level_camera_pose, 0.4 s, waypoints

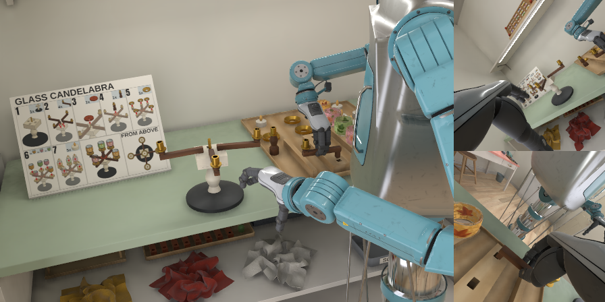R 212 688 1377, 0 100 0, 24 0 -97, 8, tips 15 34 124, 22 57 125, 5 58 125. L 30 590 949, -31 84 44, 49 54 -68, 96, tips 15 12 123, 21 -106 124, 4 -106 125. Base. Camera 763, -3 44 90, 100 8 0
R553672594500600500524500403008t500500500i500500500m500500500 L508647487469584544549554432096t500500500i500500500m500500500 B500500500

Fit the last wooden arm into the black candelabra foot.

R532657598495600494476493403000t503525490i498483493m500492496 L507647487
